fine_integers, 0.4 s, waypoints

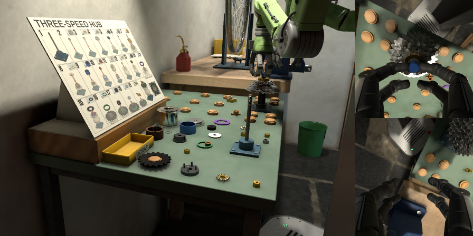R 250 -196 961, 0 0 -100, 65 76 0, 56, tips 19 -36 147, 18 36 147, -18 36 146, -18 -36 146. L 268 12 928, 0 0 -100, -70 71 0, 14, tips 18 15 132, 18 -15 131, -18 -14 130, -18 14 131. Base. Camera -244 1046 1111, 64 -71 -30, -74 -67 1
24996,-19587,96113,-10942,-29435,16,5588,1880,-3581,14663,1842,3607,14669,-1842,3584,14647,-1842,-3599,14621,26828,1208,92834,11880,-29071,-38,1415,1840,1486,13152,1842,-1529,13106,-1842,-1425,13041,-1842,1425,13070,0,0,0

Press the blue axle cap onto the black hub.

24970,-19576,96113,-10943,-29437,20,5540,1880,-3558,14660,1842,3575,14665,-1842,3576,14653,-1842,-3663,14618,26854,1182,92828,11884,-29068,-46,1588,1840,1678,13014,1842,-1529,13006,-1842,-679,13046,-1842,674,13073,-5,0,3
